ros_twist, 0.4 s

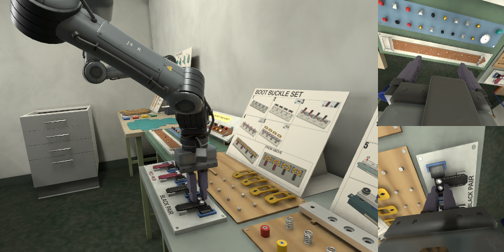R 217 -408 838, 0 0 -100, -100 1 0, 17. L 350 303 1002, 0 0 -100, 0 -100 0, 94. Base. Camera 28 -943 1130, 31 93 -20, 94 -33 -7

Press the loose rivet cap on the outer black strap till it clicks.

right_twist: {linear: {x: 0.014, y: -0.001, z: 0.024}, angular: {x: 0.00, y: 0.00, z: 0.00}}
right_gripper: {position: 0.017}
left_twist: {linear: {x: 0.000, y: 0.000, z: 0.000}, angular: {x: 0.00, y: 0.00, z: 0.00}}
left_gripper: {position: 0.094}
cmd_vel: {linear: {x: 0.000, y: 0.000}, angular: {z: 0.000}}
